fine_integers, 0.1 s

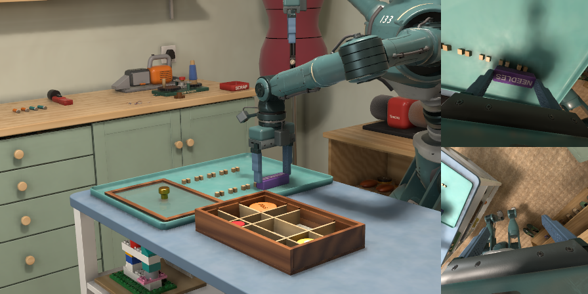R 356 -217 322, 0 0 -100, 0 -100 0, 110. L 417 259 36, 0 0 -100, -72 -69 0, 85. Base. Camera 412 1850 495, 8 -97 -24, -100 -7 -3
35552,-21690,32177,-31413,2,-2,11000,41659,25929,3615,28867,-12390,-17,8531,0,0,0

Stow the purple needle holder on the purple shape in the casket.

35551,-21689,32177,-31413,1,-2,11000,41659,25930,4020,28864,-12397,2,8124,12,4,-4
